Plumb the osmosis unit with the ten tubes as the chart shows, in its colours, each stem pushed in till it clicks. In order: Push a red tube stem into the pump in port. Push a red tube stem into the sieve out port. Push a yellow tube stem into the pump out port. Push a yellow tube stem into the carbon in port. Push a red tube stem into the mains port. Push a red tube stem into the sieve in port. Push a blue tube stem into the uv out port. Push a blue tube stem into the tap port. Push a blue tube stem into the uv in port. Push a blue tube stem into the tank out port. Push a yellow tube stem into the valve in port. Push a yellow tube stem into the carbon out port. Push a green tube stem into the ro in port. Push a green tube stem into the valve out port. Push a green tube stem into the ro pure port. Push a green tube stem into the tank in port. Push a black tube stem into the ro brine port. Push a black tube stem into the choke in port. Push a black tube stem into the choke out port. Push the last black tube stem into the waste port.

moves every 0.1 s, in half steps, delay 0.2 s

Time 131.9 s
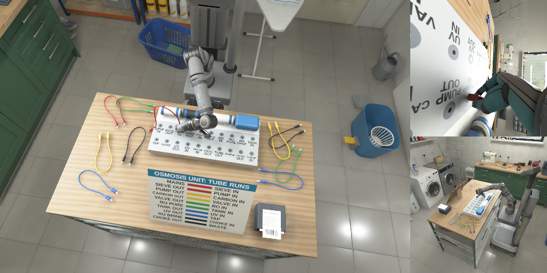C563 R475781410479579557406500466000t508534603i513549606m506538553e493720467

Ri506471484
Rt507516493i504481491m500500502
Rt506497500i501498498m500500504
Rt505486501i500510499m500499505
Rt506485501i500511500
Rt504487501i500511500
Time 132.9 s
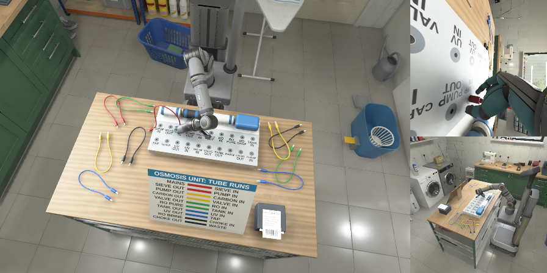C563 R476782409479579557406500465019t514517604i513562605m505537561e493720466

R499496498
R501486488
R504476480502498501500
R505480483
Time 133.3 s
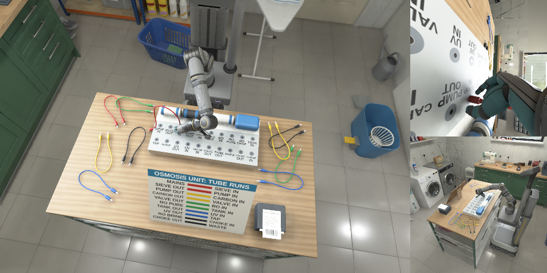C563 R476781408479579557406500465018t513518604i513560605m505537563e493720466

hold
hold
R498498499
hold
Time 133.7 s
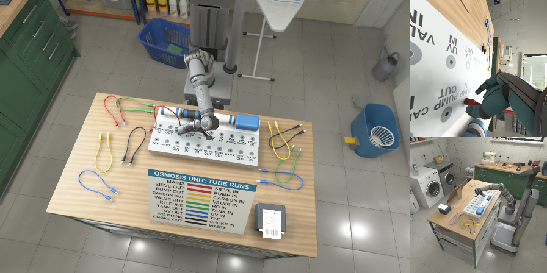C563 R477778406478579558407500465018t513518604i513560605m505537563e494721465

hold
R496506515
R492510527
R493508525
R496504513
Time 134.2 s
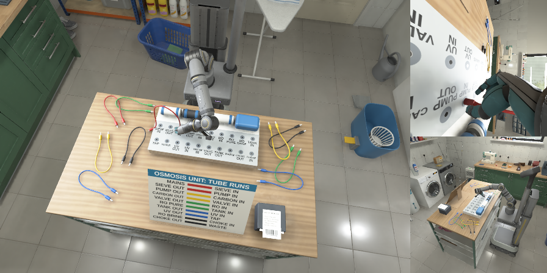C563 R476779407478579558407500464018t513518604i513560605m505537563e494720466

hold
R500500500500502500500
hold
hold
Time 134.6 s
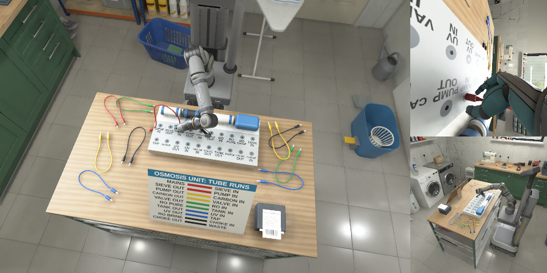C563 R476780410478579558407500464018t513518604i513560605m505537563e494719468

hold
Rt500502500i500499500
Rt500505500i500496500
hold
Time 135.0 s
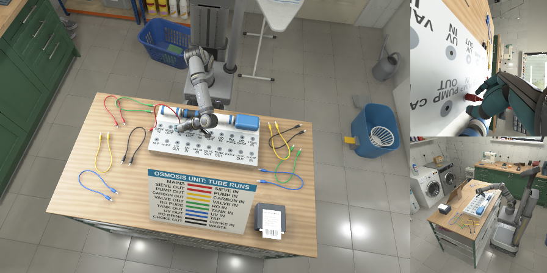C563 R476779409479579558406500465017t513518604i513560605m505537563e494719467

Rt500504500i500496500
Rt500504500i500496500
Rt500504500i500496500
Rt500504500i500496500
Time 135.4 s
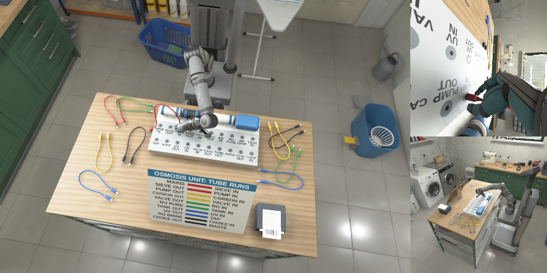C563 R476779409479579558406500465010t513523604i513556605m505537563e494719467

Rt500504500i500496500
Rt499504500i499500500
Rt500504500
Rt500504500
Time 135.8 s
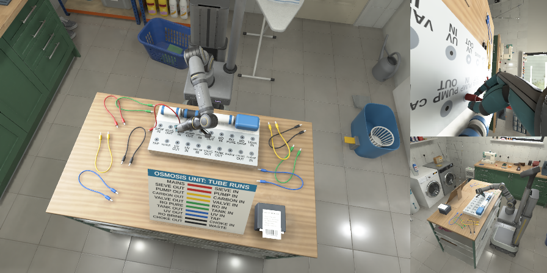C563 R476779409479579558406500465004t513528604i513553606m505537563e494719467

Rt500506498i501491498m500500499
Rt501512495i502485495m500500497
Rt501510496i502487496
Rm500500497
Ri502488496m500500497
Rt501511496
Ri502487496m500500497
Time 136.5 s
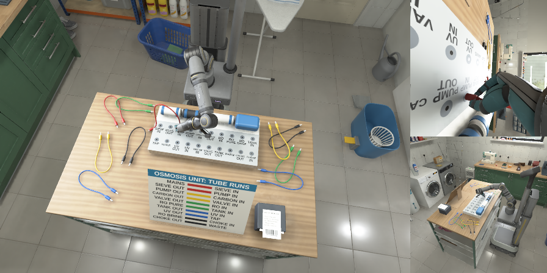C563 R476780410479579558406500465001t513530604i513551605m505537558e494719467

Rt501512496
Ri502486495m500500497
Rt501513496
Rm500500498
Rt502517493i503482493m500501498
R498502499t502518492i504481492
R496504499t502519492i504480492
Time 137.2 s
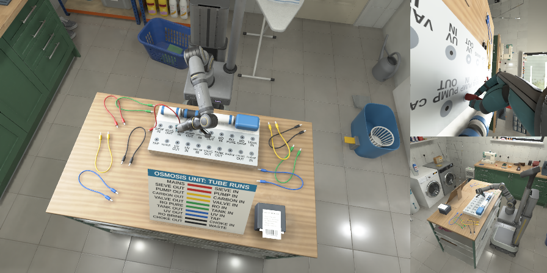C563 R476780410479579558406500465001t513531604i513551605m505537554e494719467

Rt502520491i502478490
R497508495t502523490i499475488
R497506495t505525488i505474487
R499506496t506527486i505473486
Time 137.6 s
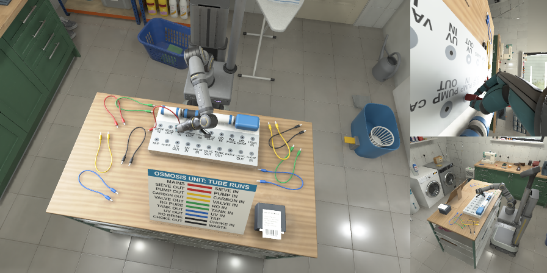C563 R475780409479579558406500465001t511531604i513550605m505538553e494719467

R503508497
R505508497t507527486
R504510501
R504512501
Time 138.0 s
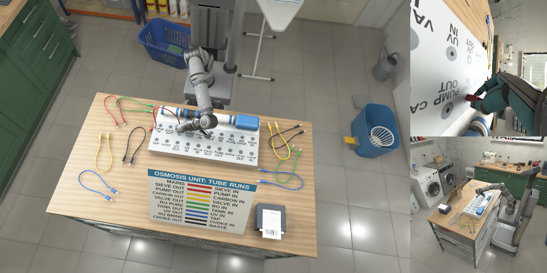C563 R476780409478579558406500466000t510531604i514550605m505538553e494720467

R501514502
R498514501
R496516501t508525488i505472486
R496516499
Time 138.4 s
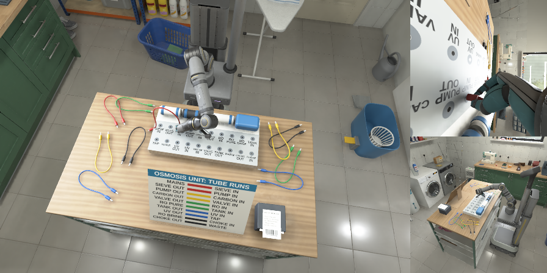C563 R476781409478579558406499465000t510532603i513551605m505538553e494719467

R497518495t506526488
R499518496
R501520496
R502518499
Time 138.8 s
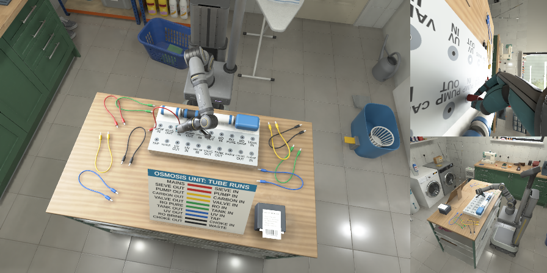C563 R476781409478579558406499466000t508532603i513551605m505538553e494720466

R502518501501498498500
hold
hold
R501508498
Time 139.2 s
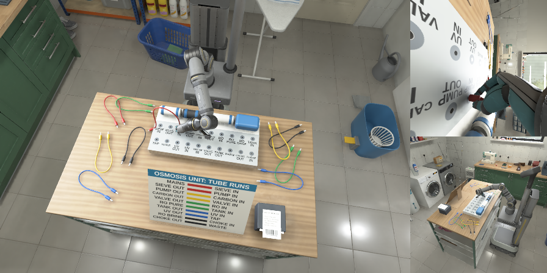C563 R476782409478579557406499465000t506533603i513550605m505538553e494720466

R499502496
R499498496
hold
hold
hold
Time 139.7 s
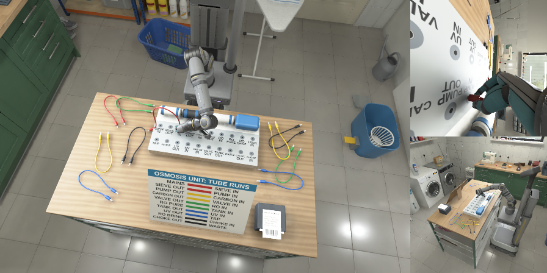C563 R475781409478579558406499465000t507533603i513550605m505538553e494720467

hold
hold
Rt506521491i504478490
Rt502508497i501491497
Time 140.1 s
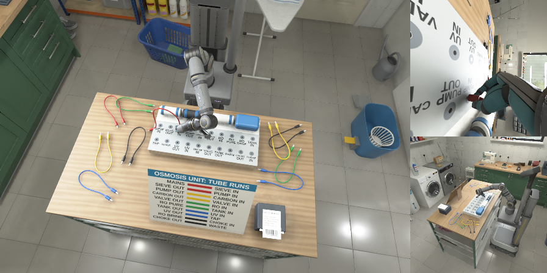C563 R475781409478579558406500465000t507532603i513550605m505538553e494720467

Rt500499500i500501500
Ri500501500
Rt501499500i500501500
Rt501498500i500501500
Rt502494500i500504500m500500501
Rt505488500i500510499m500498503
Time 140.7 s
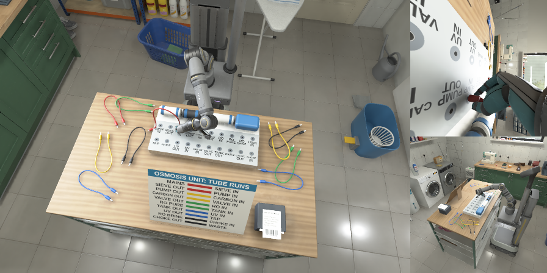C563 R476782409478579558406500465003t506530603i513552606m505538553e494720467

Rt505490501i500508500m500499503
Rt504494501i500504500m500499506
R500498500m500500505
R501488496m500500505
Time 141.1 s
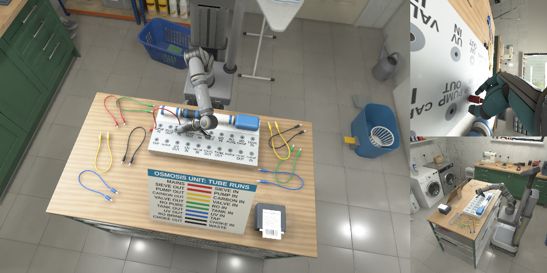C563 R476782409478579558406500465017t511519604i513561605m505536556e494720467

R503474490m500500503
R504456485
R505440481
R501416484e502500499
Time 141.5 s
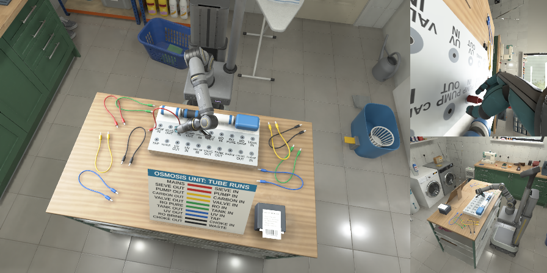C563 R476779408478579558406500465018t512518605i513561605m505536561e494720466

R493394490498502501500
R484378499485506510500
R479372507470512518500
R474372518458518523500
